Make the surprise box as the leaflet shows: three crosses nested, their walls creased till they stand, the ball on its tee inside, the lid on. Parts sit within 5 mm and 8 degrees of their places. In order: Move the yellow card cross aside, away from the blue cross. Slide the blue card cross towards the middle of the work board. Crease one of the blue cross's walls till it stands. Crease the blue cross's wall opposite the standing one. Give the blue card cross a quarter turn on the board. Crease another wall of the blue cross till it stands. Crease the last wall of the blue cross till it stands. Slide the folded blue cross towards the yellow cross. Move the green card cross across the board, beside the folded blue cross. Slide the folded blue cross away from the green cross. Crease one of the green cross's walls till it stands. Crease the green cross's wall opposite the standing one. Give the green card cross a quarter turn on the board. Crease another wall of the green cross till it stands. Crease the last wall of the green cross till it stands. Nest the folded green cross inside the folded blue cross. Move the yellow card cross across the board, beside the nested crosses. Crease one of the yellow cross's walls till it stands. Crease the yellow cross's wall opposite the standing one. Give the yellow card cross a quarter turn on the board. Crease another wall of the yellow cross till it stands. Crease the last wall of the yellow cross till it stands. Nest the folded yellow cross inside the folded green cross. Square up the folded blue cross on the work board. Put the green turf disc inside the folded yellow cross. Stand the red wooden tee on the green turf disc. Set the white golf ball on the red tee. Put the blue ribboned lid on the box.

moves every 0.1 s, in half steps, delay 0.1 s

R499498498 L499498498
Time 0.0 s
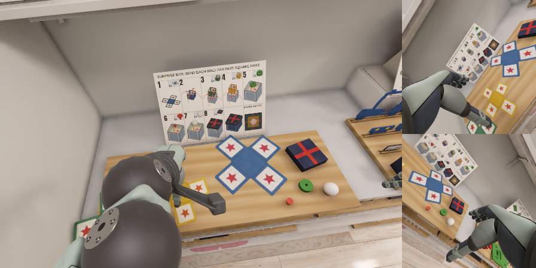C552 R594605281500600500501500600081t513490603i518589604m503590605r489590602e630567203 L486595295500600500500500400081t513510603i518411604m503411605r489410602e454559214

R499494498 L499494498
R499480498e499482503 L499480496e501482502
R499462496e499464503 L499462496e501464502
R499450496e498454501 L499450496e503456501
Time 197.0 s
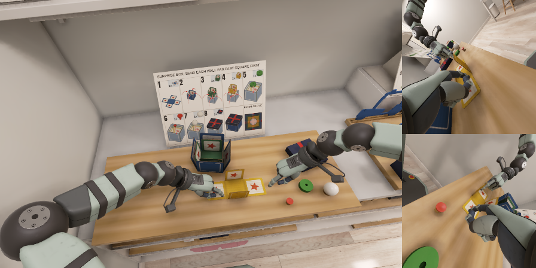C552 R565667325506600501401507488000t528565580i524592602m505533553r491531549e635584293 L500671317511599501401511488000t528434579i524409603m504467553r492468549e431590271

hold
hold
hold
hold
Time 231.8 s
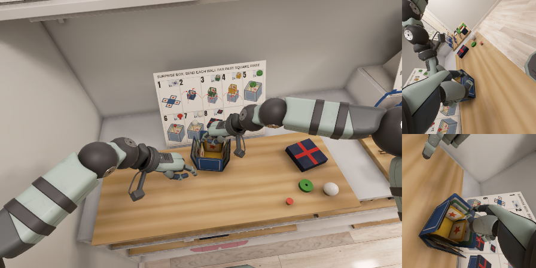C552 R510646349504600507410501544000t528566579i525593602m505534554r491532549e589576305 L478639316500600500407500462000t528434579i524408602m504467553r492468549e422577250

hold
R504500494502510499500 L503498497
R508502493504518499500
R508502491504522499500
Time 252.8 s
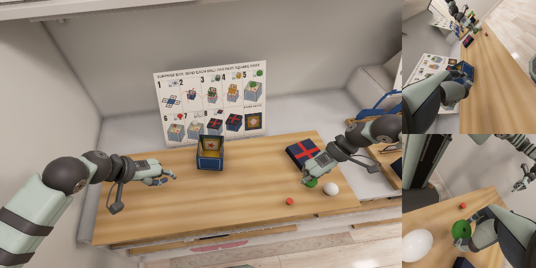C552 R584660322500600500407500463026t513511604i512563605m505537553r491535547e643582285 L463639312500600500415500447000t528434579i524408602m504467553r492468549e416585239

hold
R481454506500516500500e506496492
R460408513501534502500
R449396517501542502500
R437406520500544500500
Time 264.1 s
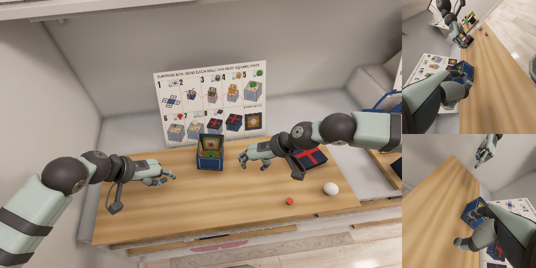C552 R542648324500600500401499517040t513513605i520565605m506565605r492534555e630578294 L463639312500600500415500447000t528434579i524408602m504467553r492468549e416585239

R588516436499454498500t500501500i500499500m500499500
R586520434499454498500t500501500i500499500m500498500r500500499
R576534442497458499500t500499500i500501500m499500500r500500501
R563546454497466499500t500502500i500499500m500499500r500500499e534532481
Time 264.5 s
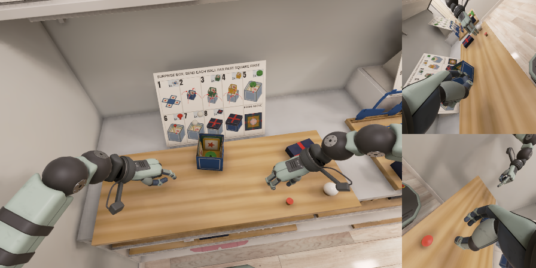C552 R560653311499600501402500483035t513515605i520563605m506563605r492534555e642582285 L463639312500600500415500447000t528434579i524408602m504467553r492468549e416585239

R538532473500480500500t500501500r500500501e518522490
R513512489500494500500t500503500m500499500r500500499
Rt499500500r500500501
hold
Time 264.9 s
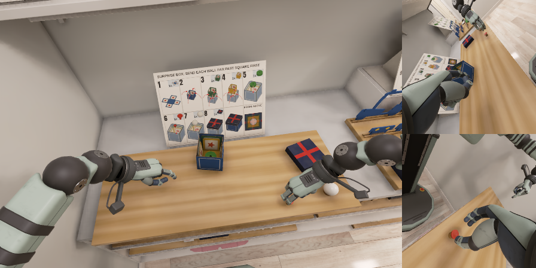C552 R567658306499600500404499471033t513516605i520562605m505562605r492534555e645584283 L463639312500600500415500447000t528434579i524408602m504467553r492468549e416585239

Rt500499500
hold
R500498500
hold
hold
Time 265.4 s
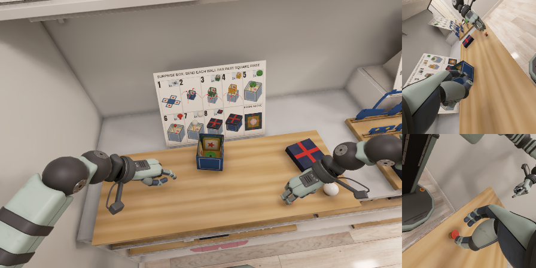C552 R567658306500600500404500471033t513516605i520562605m505562605r492534556e645584284 L463639312500600500415500447000t528434579i524408602m504467553r492468549e416585239

hold
R501520502
R499542504
R499546504
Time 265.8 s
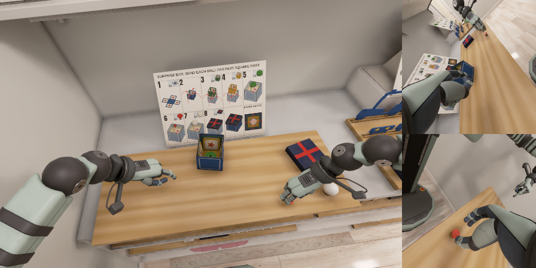C552 R567661307500600500404500471033t513516605i520562605m505562605r492534556e644585284 L463639312500600500415500447000t528434579i524408602m504467553r492468549e416585239

R502538499
R501528497
R501520497
R501510497
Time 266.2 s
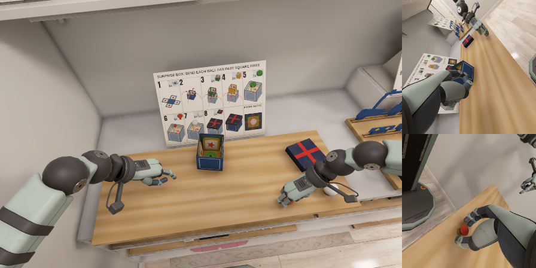C552 R566670307500600500404499471033t513516605i520562605m505562605r492534556e643588287 L463639312500600500415500447000t528434579i524408602m504467553r492468549e416585239

hold
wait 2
R502502499
R502504499
R502506499499500498500
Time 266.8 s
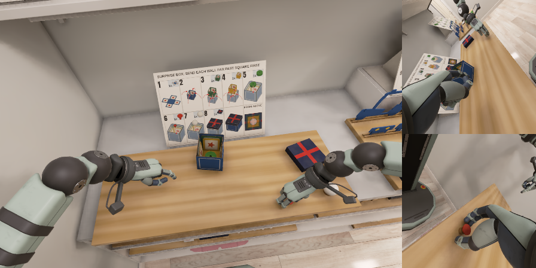C552 R567670307499600500404499471033t513516605i520562605m505562605r492534556e643589288 L463639312500600500415500447000t528434579i524408602m504467553r492468549e416585239

R499506498
R499506498
R501498497
hold
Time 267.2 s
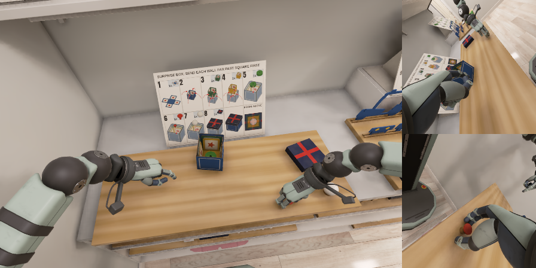C552 R567671307500600500404500471034t513516605i520562605m505562605r492534556e642589288 L463639312500600500415500447000t528434579i524408602m504467553r492468549e416585239

hold
hold
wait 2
R501488497503498501500t500501500
R501478497t500505500i500497500m500496500
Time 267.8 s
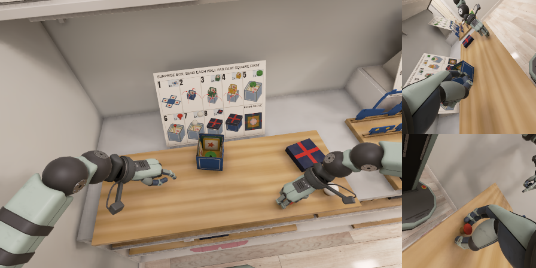C552 R567670307500600500404500470033t513516605i520562605m505562605r492534556e642588288 L463639312500600500415500447000t528434579i524408602m504467553r492468549e416585239

Ri500496500
R499494498t500505500m500495500
Rt500505500i500496500m500495500
Rt500505500i500496500m500496500
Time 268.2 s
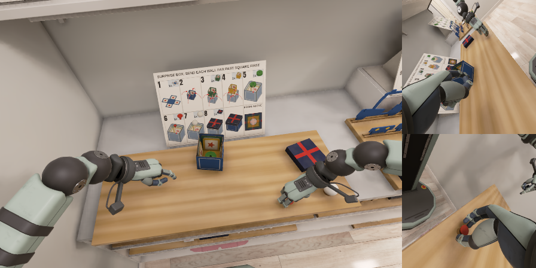C552 R567668307500600501405500470025t513521605i520558605m505557605r492534556e643588287 L463639312500600500415500447000t528434579i524408602m504467553r492468549e416585239

Ri500496500m500496500
Rt500501500i500501500m500499500
Rt500502499i500501500r500500499
Rt500503499i500499500m500498499r500500498
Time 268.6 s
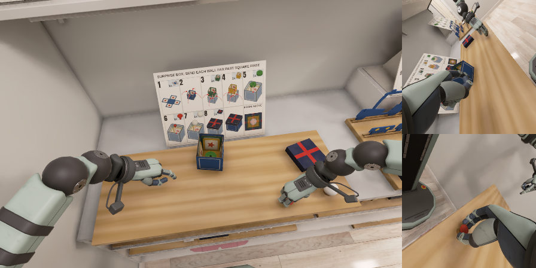C552 R567668307500600500405500470019t513524605i520556605m505555605r492534556e643588287 L463639312500600500415500447000t528434579i524408602m504467553r492468549e416585239

Ri500498500
Rr500500498
Rm500498500
hold
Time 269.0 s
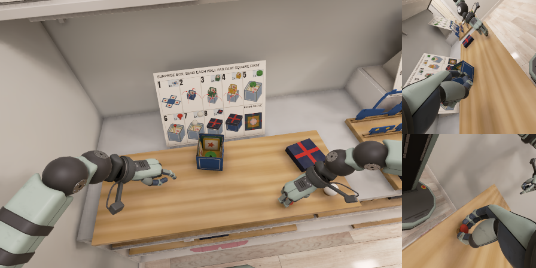C552 R567668307500600500405500470017t513524604i520555605m505554605r492534553e643588287 L463639312500600500415500447000t528434579i524408602m504467553r492468549e416585239

hold
hold
hold
R502496499
R502492499
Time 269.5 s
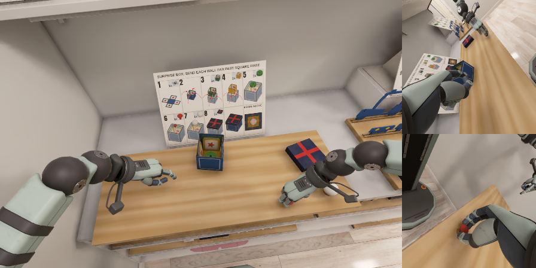C552 R567668307500600500405500470017t513524604i520555605m505554605r492534553e643587287 L463639312500600500415500447000t528434579i524408602m504467553r492468549e416585239

R502488499
R501484497
R501476497
R501466497
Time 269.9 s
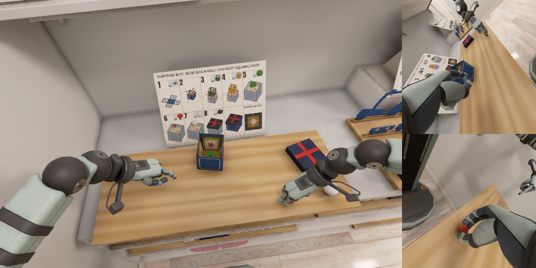C552 R567665307500600501405500470017t513524604i520555605m505554606r492534553e643586286 L463639312500600500415500447000t528434579i524408602m504467553r492468549e416585239

R499454498
R499448498
R501464497
hold
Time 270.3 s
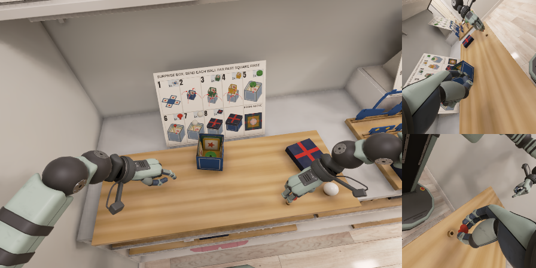C552 R567656307500600501405500470017t513524604i520555605m505554606r492534553e644582283 L463639312500600500415500447000t528434579i524408602m504467553r492468549e416585239

hold
R500500500
R496492501500504500500
R483454512500518500500
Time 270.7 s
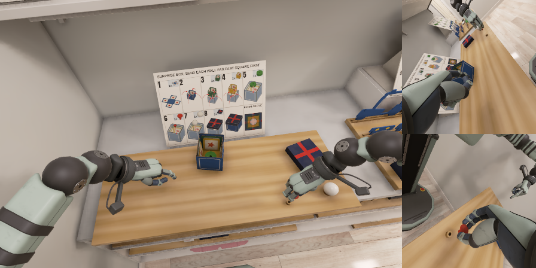C552 R567656307500600500405500470017t513524604i520555605m505554606r492534553e644582283 L463639312500600500415500447000t528434579i524408602m504467553r492468549e416585239

R464418524500534500500
R445412537501544502500
R429430548501548502500e457468524
R416458559500548500500e436472544
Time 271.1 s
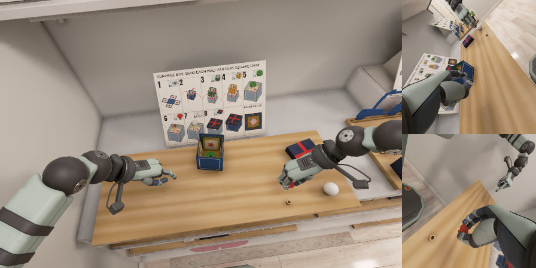C552 R559642313500600501400500492017t513524604i520555605m505554606r492534553e642576283 L463639312500600500415500447000t528434579i524408602m504467553r492468549e416585239

R410484565500546500500
R404496567501544502500
R405498564503544501500
R407498564502544499500
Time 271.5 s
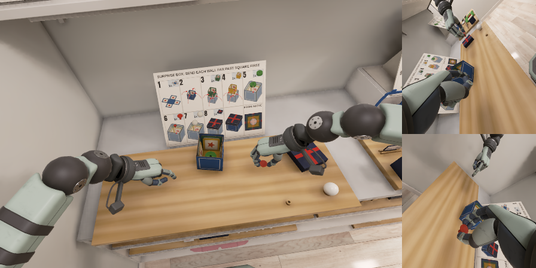C552 R537637328500600500405500530017t513524604i520555605m505554606r492534553e619570295 L463639312500600500415500447000t528434579i524408602m504467553r492468549e416585239

R410500565502544499500
R408502568503544501500
R410508567503544501500e380518524
R412524564503544501500
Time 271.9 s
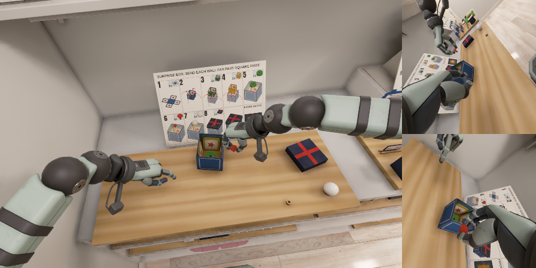C552 R516637343501600500419500559017t513524604i520555605m505554606r492534553e594570302 L463639312500600500415500447000t528434579i524408602m504467553r492468549e416585239

R422538557503542501500
R454528534503526501500
R489510510
R506500500
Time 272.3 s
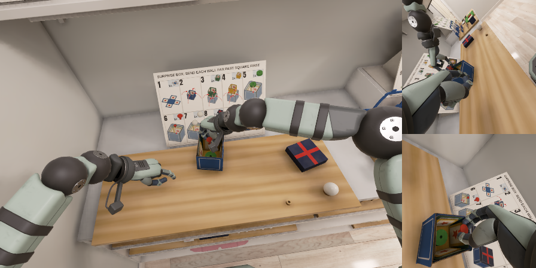C552 R502643352500600500435500576017t513524604i520555605m505554606r492534553e578574303 L463639312500600500415500447000t528434579i524408602m504467553r492468549e416585239

hold
hold
hold
R503506495
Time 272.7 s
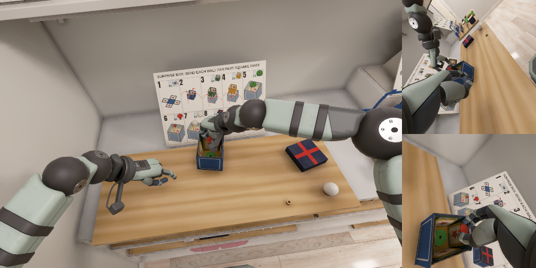C552 R503643352500600501436500577017t513524604i520555605m505554606r492534553e578575303 L463639312500600500415500447000t528434579i524408602m504467553r492468549e416585239

R505512490500502500500
R506518492
R503526497
R501540497
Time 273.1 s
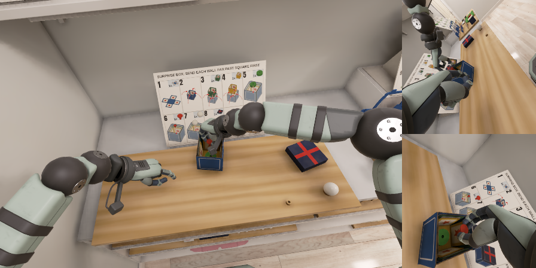C552 R503646351500600501437500577017t513524604i520555605m505554606r492534553e578576304 L463639312500600500415500447000t528434579i524408602m504467553r492468549e416585239

R501548497
R504532499
R504510499
R504500499500500500500
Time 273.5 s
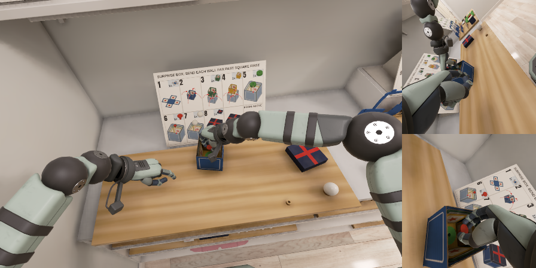C552 R503654352500600500436500577017t513524604i520555605m505554606r492534553e578580305 L463639312500600500415500447000t528434579i524408602m504467553r492468549e416585239

R503498497
R503502497
R503522497
R503544495
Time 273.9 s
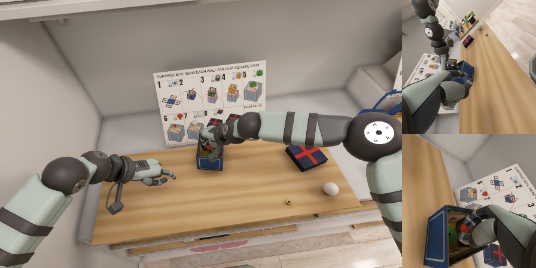C552 R503654351500600500436500577017t513524604i520555605m505554606r492534553e578580305 L463639312500600500415500447000t528434579i524408602m504467553r492468549e416585239

R501544496
R501530497
R503516497
hold
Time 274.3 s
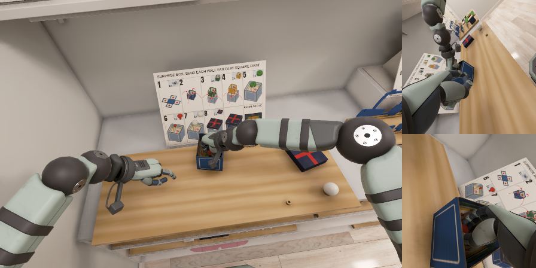C552 R503663351500600500436500577017t513524604i520555605m505554606r492534553e577585306 L463639312500600500415500447000t528434579i524408602m504467553r492468549e416585239

hold
hold
hold
R502498499500498500500
hold
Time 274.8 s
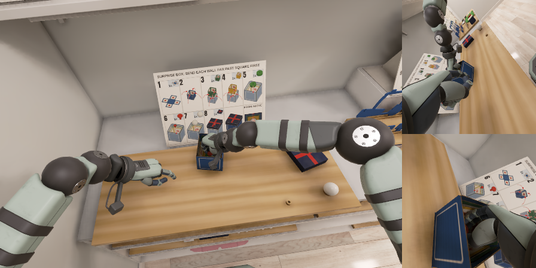C552 R503663351500600500436500577017t513524604i520555605m505554606r492534553e577585306 L463639312500600500415500447000t528434579i524408602m504467553r492468549e416585239

hold
R502500499
hold
R501500497
hold
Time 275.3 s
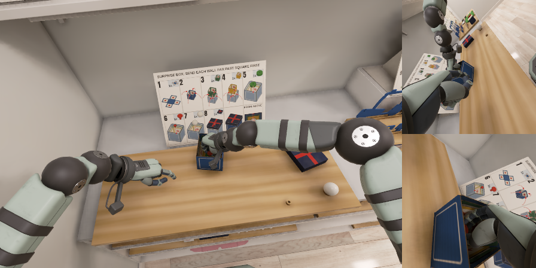C552 R503664351500600500436500577017t513524604i520555605m505554606r492534553e577585306 L463639312500600500415500447000t528434579i524408602m504467553r492468549e416585239

R503500497
R503500497
hold
R501500497
hold
R502500499
R504502499
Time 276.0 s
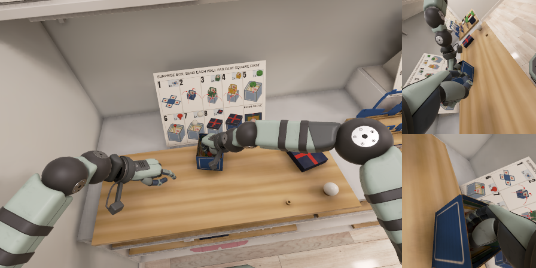C552 R503664351500600500436500577017t513524604i520555605m505554606r492534553e577585306 L463639312500600500415500447000t528434579i524408602m504467553r492468549e416585239

R503502497
R501502497
R501502497
R502504499
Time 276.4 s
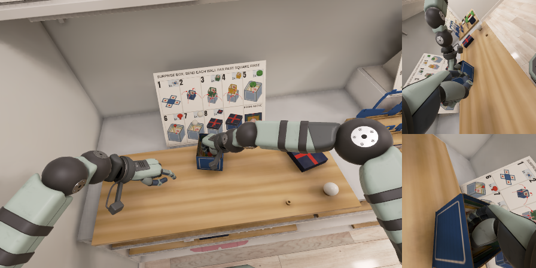C552 R503665351500600500436500577017t513524604i520555605m505554606r492534553e577586307 L463639312500600500415500447000t528434579i524408602m504467553r492468549e416585239

R502504499
R503504497
R503498497
hold
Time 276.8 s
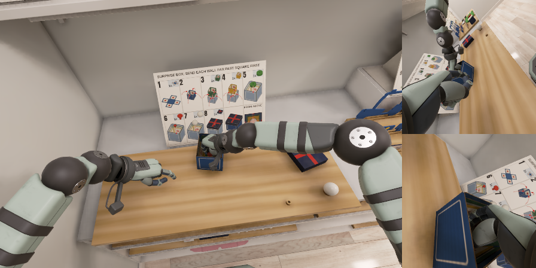C552 R503666351500600500436500577017t513524604i520555605m505554605r492534553e577586307 L463639312500600500415500447000t528434579i524408602m504467553r492468549e416585239

R502496499
hold
hold
hold
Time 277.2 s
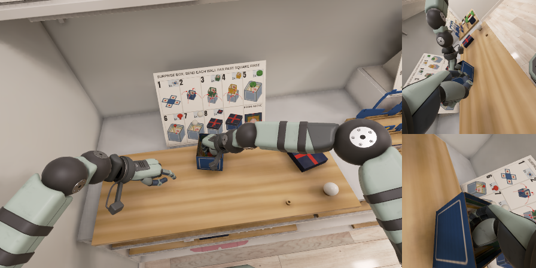C552 R503666351500600500436500577017t513524604i520555605m505554605r492534553e577586307 L463639312500600500415500447000t528434579i524408602m504467553r492468549e416585239

Rt499501500
Rt500501500m500499500
Rt500499500i500501500m500501500
hold
Rt500499500i500502500m500502500
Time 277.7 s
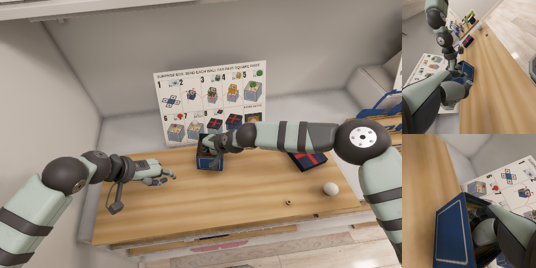C552 R503666351500600500436500577019t513524604i520555605m505555606r492534553e577586307 L463639312500600500415500447000t528434579i524408602m504467553r492468549e416585239

Rt500499500i500502500
Rt500497500i500504500m500503500
Rt500496500m500505500r500500501
Rt500496500r500500502
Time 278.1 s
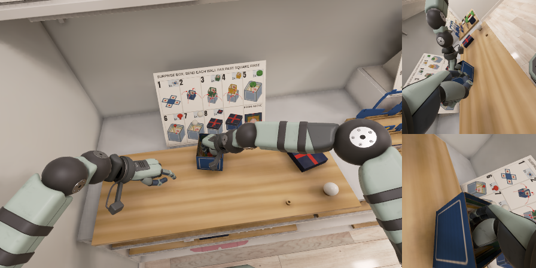C552 R503666351500600500436500577022t513523604i520557605m505556606r492534553e577586307 L463639312500600500415500447000t528434579i524408602m504467553r492468549e416585239

hold
Ri500501500
Rr500500501
R501496497
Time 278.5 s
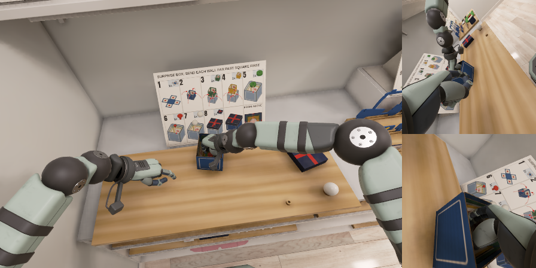C552 R503666351500600500436500577029t513519604i520560605m505561606r492534555e577586307 L463639312500600500415500447000t528434579i524408602m504467553r492468549e416585239

R501490497
R501480497
R503464497
R503448497
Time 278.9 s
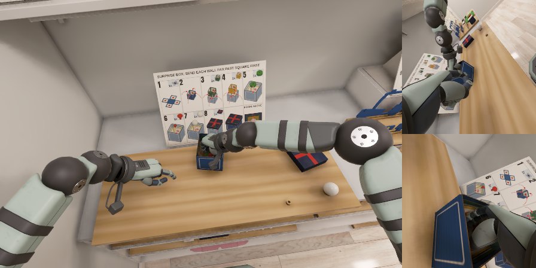C552 R503663351500600500436500577029t513519604i520560605m505561606r492534555e577584306 L463639312500600500415500447000t528434579i524408602m504467553r492468549e416585239

R504432499
R502424499
R501422497
R501428497
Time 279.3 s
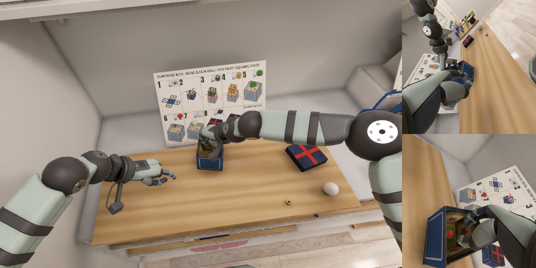C552 R503648351500600500436500577029t513519604i520560605m505561606r492534555e578575303 L463639312500600500415500447000t528434579i524408602m504467553r492468549e416585239

R504454499
hold
hold
hold
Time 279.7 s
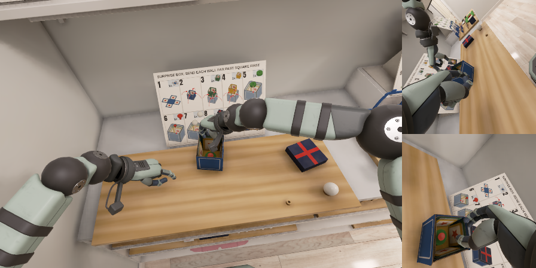C552 R503640351500600500436500577029t513519604i520560605m505561606r492534555e578572301 L463639312500600500415500447000t528434579i524408602m504467553r492468549e416585239

hold
hold
R503498495
hold
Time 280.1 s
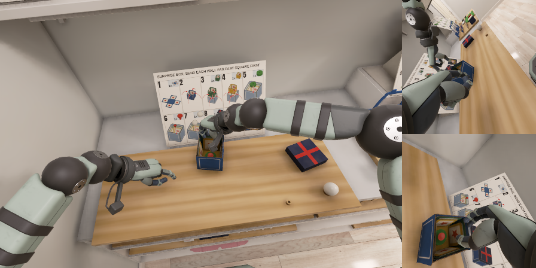C552 R503641351500600500436500577029t513519604i520560605m505561606r492534555e578572301 L463639312500600500415500447000t528434579i524408602m504467553r492468549e416585239

hold
hold
R553504481500492500500t500496500i500503500m500503499e557500509
R601510463500482500500t500493500i500507500m500507499
R625512457498478501500t500490500i500510500m500510500
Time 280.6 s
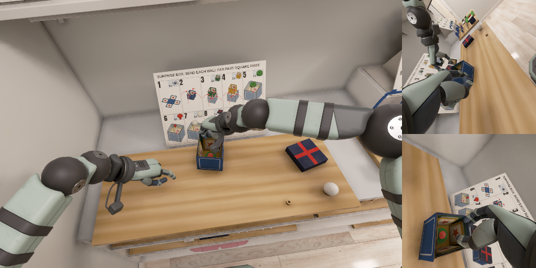C552 R510641348501600500433500574032t513517604i520562605m505562605r492534555e591571302 L462639312500600500415500447000t528434579i524408602m504467553r492468549e416585239

R624512455498478501500t500488500i500511500m500511500
R617514453498478501500t500490500i500509500m500509500
R614514455500478500500i500506500e622518467
R616514456499478498500e619526457
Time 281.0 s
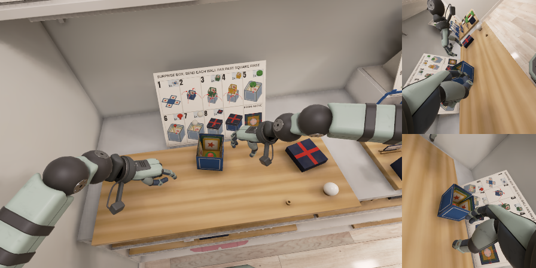C552 R536644339500600500421500562056t513505605i520574605m505574605r492534555e619572297 L463639312500600500415500447000t528434579i524408602m504467553r492468549e416586239

R619512457497478499500
R621512457498478501500
R620512455500478500500
R618514455499478498500
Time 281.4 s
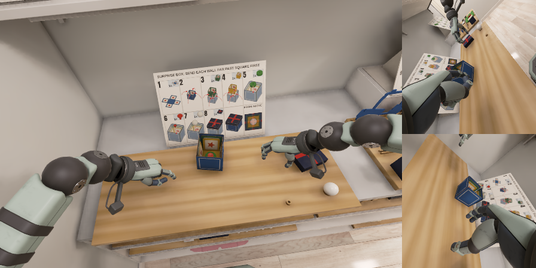C552 R562647330500600500412500548059t513503604i520575605m505575605r492534555e643579282 L463639312500600500415500447000t528434579i524408602m504467553r492468549e416586239

R616514456497476499500
R616514456497476499500
R615516459499478498500
R607530461499482498500
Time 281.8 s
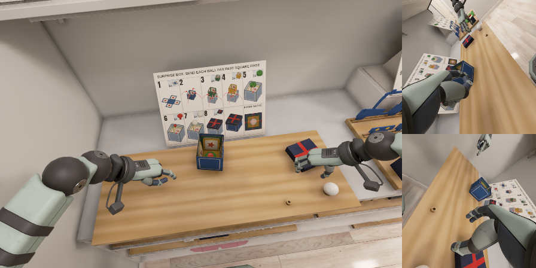C552 R584650322500600500406500534059t513503604i520575605m505575605r492534555e656587269 L463639312500600500415500447000t528434579i524408602m504467553r492468549e416586239

R590542467497484499500
R553532481497490499500
R517510494
hold
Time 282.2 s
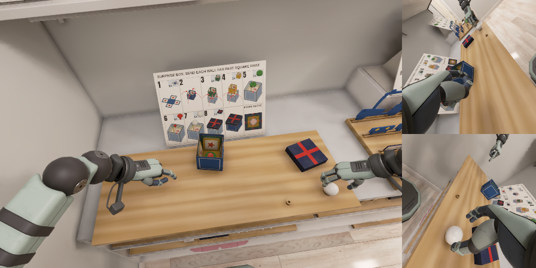C552 R602657316499600500403499522059t513503604i520575605m505575605r492534555e662598258 L464639312500600500415500447000t528434579i524408602m504467553r492468549e416586239

hold
hold
hold
hold
